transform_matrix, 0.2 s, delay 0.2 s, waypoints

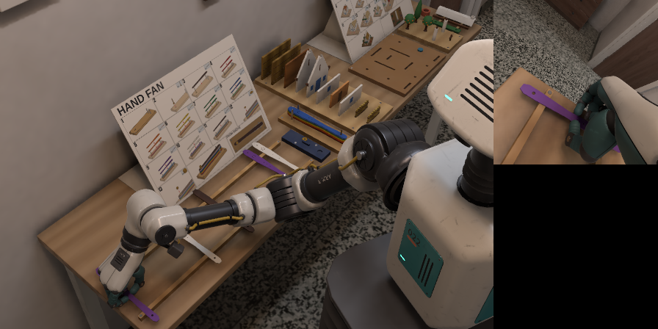R 498 -359 789, -1 0 -100, 90 43 -1, 2, tips 17 33 106, 18 57 108, 6 44 71, -10 41 63, -21 39 57. Base. Camera 518 332 1866, -28 -64 -72, -91 41 0
matrix: -0.427 0.904 -0.009 0.498 0.904 0.427 -0.003 -0.359 0.001 -0.009 -1.000 0.789; gripper: 0.002; thumb: 0.017 0.033 0.106; index: 0.018 0.057 0.108; middle: 0.006 0.044 0.071; ring: -0.010 0.041 0.063; little: -0.021 0.039 0.057
base: 0.000 0.000 0.000

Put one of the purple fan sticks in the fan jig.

matrix: -0.432 0.902 -0.006 0.498 0.902 0.432 -0.004 -0.358 -0.001 -0.007 -1.000 0.796; gripper: 0.000; thumb: 0.017 0.035 0.105; index: 0.018 0.055 0.108; little: -0.021 0.039 0.058
base: 0.000 0.000 0.001
